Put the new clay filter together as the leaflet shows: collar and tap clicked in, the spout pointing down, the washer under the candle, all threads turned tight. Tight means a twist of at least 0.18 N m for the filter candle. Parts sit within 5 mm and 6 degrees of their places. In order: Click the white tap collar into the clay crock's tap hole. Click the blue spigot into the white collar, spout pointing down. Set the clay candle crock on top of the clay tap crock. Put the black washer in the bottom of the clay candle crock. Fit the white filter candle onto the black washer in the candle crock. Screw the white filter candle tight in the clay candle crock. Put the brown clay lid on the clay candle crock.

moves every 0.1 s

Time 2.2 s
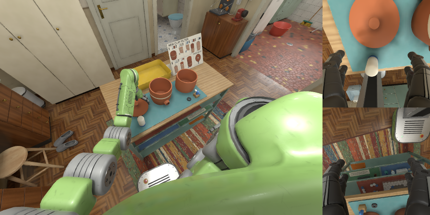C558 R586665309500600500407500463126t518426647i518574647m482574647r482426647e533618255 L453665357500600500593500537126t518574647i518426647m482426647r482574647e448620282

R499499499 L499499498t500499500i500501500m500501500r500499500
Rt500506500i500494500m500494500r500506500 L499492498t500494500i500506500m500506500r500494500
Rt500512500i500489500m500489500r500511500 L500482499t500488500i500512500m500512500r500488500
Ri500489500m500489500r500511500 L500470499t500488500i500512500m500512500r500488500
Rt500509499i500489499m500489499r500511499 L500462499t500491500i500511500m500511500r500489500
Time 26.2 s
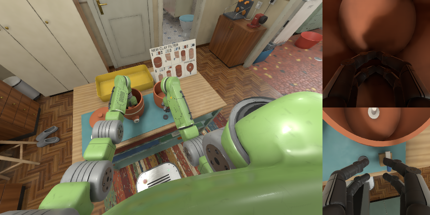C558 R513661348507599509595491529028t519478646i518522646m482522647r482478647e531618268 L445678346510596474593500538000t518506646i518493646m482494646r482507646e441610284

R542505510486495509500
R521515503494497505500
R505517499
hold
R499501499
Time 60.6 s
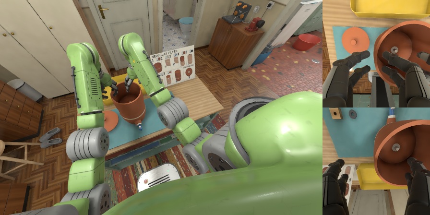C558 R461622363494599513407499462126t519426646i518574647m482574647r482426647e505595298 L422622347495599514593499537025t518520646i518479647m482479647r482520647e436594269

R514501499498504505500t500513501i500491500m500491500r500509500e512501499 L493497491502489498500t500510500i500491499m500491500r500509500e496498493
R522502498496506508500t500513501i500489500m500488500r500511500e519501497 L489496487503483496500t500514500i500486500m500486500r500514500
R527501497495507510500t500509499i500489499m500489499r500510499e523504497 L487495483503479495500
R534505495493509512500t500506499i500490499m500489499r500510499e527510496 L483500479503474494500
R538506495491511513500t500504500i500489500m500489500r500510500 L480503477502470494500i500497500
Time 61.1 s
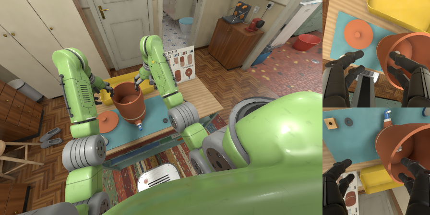C558 R474625362478597506405480475099t519442646i518557646m482557646r482442647e515598296 L414622339497598518573490568053t518534646i518466647m482466647r482534647e433597263

R538512494490513511500t500505500i500488500m500487500r500511500 L480512475501467494500t500501500
R535518492490513509500t500505500i500488500m500487498r500512500 L481519475500465494500
R528527489489512504500t500507500i500488496m500488494r500511497 L483525475498464495500e498518485
R522534487489511500500t500508500i500488490m500487488r500511492 L485527475497464495500e499513482
R515537486489510498500t500508500i500487485m500489486r500512486e506511491 L487529474497464495500e500513481
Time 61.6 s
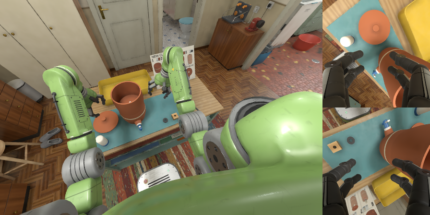C558 R489637357469595494405469501071t519451647i518538641m482537638r482460642e526606292 L405633327496599515518486597054t518535646i518465647m482465647r482535647e431605254

R512538486490510496500t500509496i500496493m500496493r500510486e504510491 L488530474497464496500e501514482
R510538486490510495500t500509492i500497493m500497495r500504493e501504496 L488531474497464496500e501515484
R509539485490510495500t500509489i500499496m500499498r500502496e501502496 L488531474497464496500e501515484
R509538485491509495500t500507491 L489531473497464496500e501513484
R509539484492509494500e501507496 L490531473496465497500e502514485
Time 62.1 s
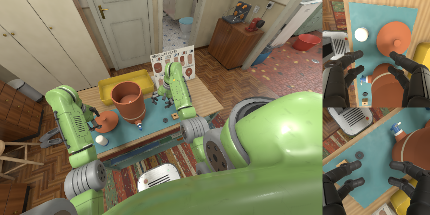C558 R494657350475595482405479522051t519465635i518532630m482532631r482468631e528609287 L399649313497600507455492589054t518535646i518465647m482465647r482535647e432613245

R509539484492509494500t500503496 L490531473496465497500
R508537484492509494500t500503498i500499500m500499500r500501500 L490530474497465497500
R509538484492509494500t500504501i500492498m500493498r500507498 L491531476497468498500
R508537485492509494500t500499501i500500501m500501500r500500501 L493530479497472498500
R508537486493508495500t500501499i500499500m500499500r500501500 L495527485498480499500
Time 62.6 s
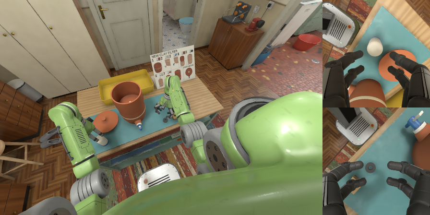C558 R498675343481594473408492538044t519469634i518528629m482528630r482472630e528616285 L395663302499600501416499555054t518535646i518465647m482465647r482535647e433623238

R507535487494507495500t500499497i500504501m500504501r500496501 L497523490499488499500
R506531489496505496500t500500497 L499518496500495500500
R504526493498503498500r500498500 L500514498
R502521496t500500499 L501508499
R501515499
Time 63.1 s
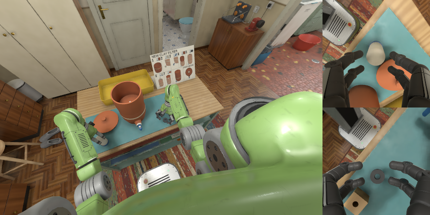C558 R500691338483593467411500546048t519468631i518532630m482532631r482468631e529623284 L394672300500600500411500545054t518535646i518465647m482465647r482535647e434628236

R500508500500500500500
hold
hold
hold
R500507499
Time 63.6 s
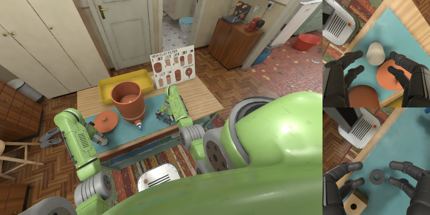C558 R500693338483593467411500546048t519468631i518532630m482532631r482468631e529624284 L394672300500600500411500545054t518535646i518465647m482465647r482535647e434628236

R499515500
R499518500
R500515500t500502500i500497500m500497500r500503500
R501509499t500508500i500492500m500492500r500505500
R501503499t500510500i500495500m500490500
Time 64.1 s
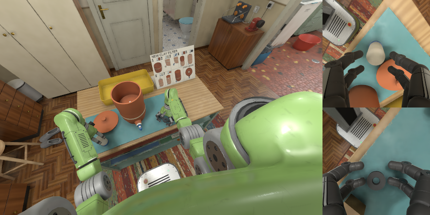C558 R500700339483593467411500546040t519472631i518528630m482529631r482471631e528626286 L394672300500600500411500545054t518535646i518465647m482465647r482535647e434628236

R501501498t500506500i500495500m500495500r500505500
Rt500503500i500495500m500495500r500505500
Rm500499500r500501500
Rt500501500
Rt500497499m500497499r500503499
Rt500498499i500499499m500496499r500504499
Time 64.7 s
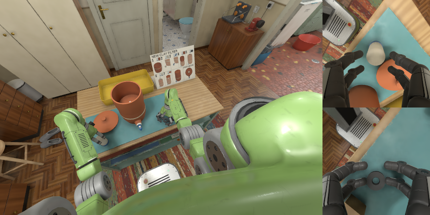C558 R500700339483593467411500546029t519477631i518522630m482525630r482473630e528626285 L394672300500600500411500545054t518535646i518465647m482465647r482535647e434628236

Rt500500499i500498499m500495499r500505499
Rr500505499
Rt500501500
R501495499
R500490499
R500484499
R500481499
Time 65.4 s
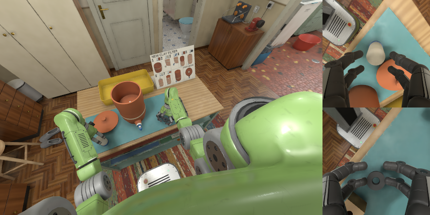C558 R500697338483593467411500546028t519477630i518520629m482524631r482474630e528625285 L394672300500600500411500545054t518535646i518465647m482465647r482535647e434628236

R497472503500502501500
R493462508500504502500
R489451513499507504500
R486443517499509505500
R484439519499510506500
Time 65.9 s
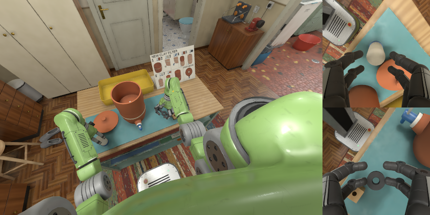C558 R495676344476592469416496554028t519477630i518520629m482524631r482474630e528618288 L394672300500600500411500545054t518535646i518465647m482465647r482535647e434628236

R482438519500511506500
R482439517500511506500e497473516 Le500501501
R480438517500510506500
R478440515500509505500
R474441513500509504500
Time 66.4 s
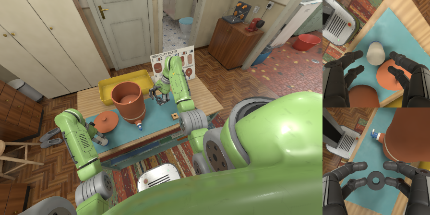C558 R485645353462589475428488568028t519477630i518520629m482524631r482474630e526606296 L394673300500600500411499545054t518535646i518465647m482465647r482535647e434629236

R466446509500507501500
R456453505500505499500
R446464501499502497500
R439474497499501495500
R435483492498500493500
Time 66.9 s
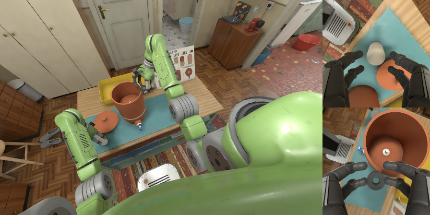C558 R461623356463590476433492573028t519477630i518520629m482524631r482474630e514594305 L394673300499600500411499545054t518535646i518465647m482465647r482535647e434629236

R436492490499500492500
R447507490499500493500
R462522492500500496500
R481536495501500498500
R495545498501500500500
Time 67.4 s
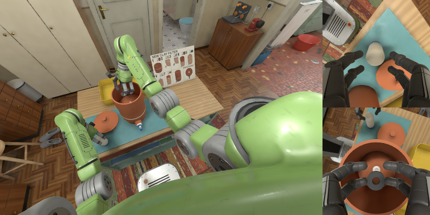C558 R438629352474593475432501573028t519477630i518520629m482524631r482474630e498596309 L395673300500600500411500545054t518535646i518465647m482465647r482535647e435629236

R502549498
R503547499
R502540499 L501499500
R502531499
R501517499
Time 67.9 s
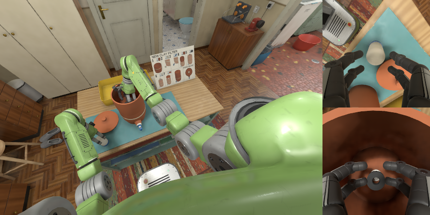C558 R437651352473593475432500573028t519477630i518520629m482524631r482474630e499610307 L394673300500600500411499545054t518535646i518465647m482465647r482535647e434629236

R501506499
hold
hold
hold
hold
R502499500
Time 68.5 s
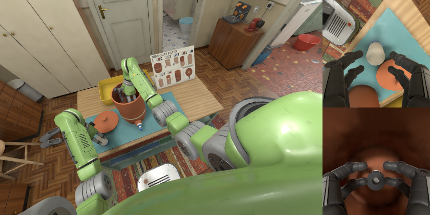C558 R437653352473593475432500573028t519477630i518520629m482524631r482474630e499611307 L394673300500600500411500545054t518535646i518465647m482465647r482535647e434629236

hold
hold
hold
R501503498
R501507498
R501510498
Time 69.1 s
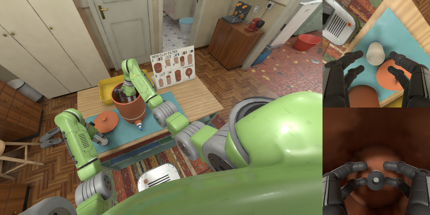C558 R437655352473593475432500573028t519477630i518520629m482524631r482474630e499612307 L394673300500600500411500545054t518535646i518465647m482465647r482535647e434629236

R501510499
R501510499
R501508499
R501505499t500498500i500502500m500498499r500502499
Rt500495501i500507501m500503500r500499500
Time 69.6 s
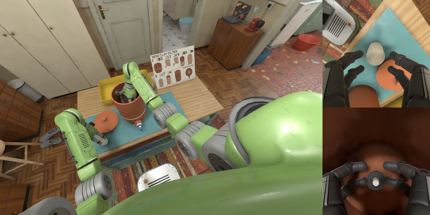C558 R437659352473593475432500573028t519476630i518520629m482524631r482474630e499614306 L394673300500600500411500545054t518535646i518465647m482465647r482535647e434629236

Rt500493501i500510501m500506500r500496500
Rm500506500r500496500
Rm500505500
Rm500502500
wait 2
R501498499
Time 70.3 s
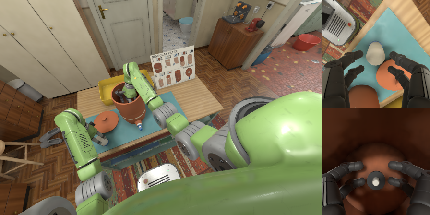C558 R437659352473593475432500573045t519469631i518530630m482531631r482469631e499614306 L394673300500600500411500545054t518535646i518465647m482465647r482535647e434629236

R501496499 L501501499
R501489499 L502508499
R501480499 L502515499
R501468499 L502518499
R501459499 L501518499500500500500t500498500i500503500m500503500r500497500
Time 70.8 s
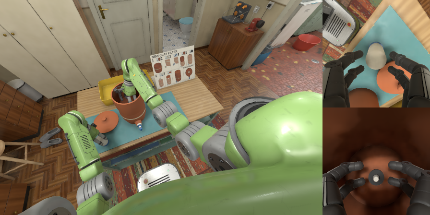C558 R437651352473593475432500573045t519469631i518530630m482531631r482469631e499611307 L395678300500600500411500545054t518535646i518465647m482465647r482535647e434631235

R501452499 L501517499t500492500i500509500m500509500r500492500
R501451499 L501515499500500500500t500488500i500512500m500512500r500488500
R500452500 L501509499t500488500i500512500m500511500r500488500
R501456499 Lt500497500i500506499m500505499r500495499
R501465499 Lt500499499i500505498m500505498r500496498
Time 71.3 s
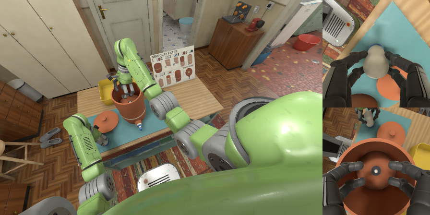C558 R437628352473593475432500573045t519469631i518530630m482531631r482469631e497597309 L395684300500600500411500545034t518525647i518475647m482474647r482525647e435633235

R501474499 L501500499r500496498
R501487499e501476499 Lt500498499i500503499r500496499e499501501
hold
R501499499
Lm500503499
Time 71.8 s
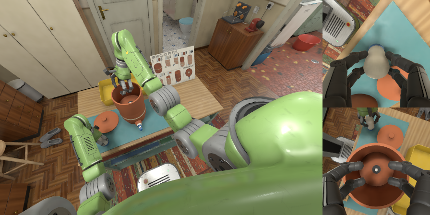C558 R437622352473593475432500573045t519469631i518530630m482531631r482469631e497589309 L395686300500600500411500545034t518525646i518476646m482475646r482526646e435634235

R502499499 L501497499t500494499i500508498m500509498r500490498
R507500500501501500500 L501488498500501500500t500480493i500527489m500528489r500471489
R513501502503502500500 L501476500500500500500t500467483i500545473m500546473r500454473
R520501504504503500500e512504493 L503462508501492500500t500461477i500553462m500554462r500447462e497495505
R525502505505504500500 L506453517502482500500
